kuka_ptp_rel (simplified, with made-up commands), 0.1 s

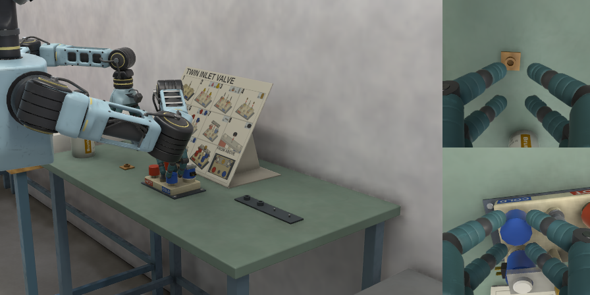R joints 68 10 -72 84 -113 101 157, 465 13 843, -1 0 -100, -3 100 0, 17, tips 18 -17 131, 19 17 131, -19 17 131, -19 -17 131. L joints 102 67 -101 112 -86 88 -125, 441 286 904, 0 0 -100, -98 -18 0, 18, tips 18 17 131, 19 -17 131, -19 -17 131, -19 17 131. Torso joints 623. Base. Camera -226 -1439 1354, 49 83 -27, 86 -51 -1

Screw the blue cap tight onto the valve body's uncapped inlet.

R: PTP_REL {A1 0.76, A2 0.29, A3 -0.92, A4 0.11, A5 0.90, A6 -0.72, A7 -10.24}
R: GRIP(18.7)
R: SET_index({index_x 0.0, index_y -1.2, index_z -0.1})
R: SET_middle({middle_x 0.0, middle_y -1.2, middle_z -0.1})
L: GRIP(17.5)
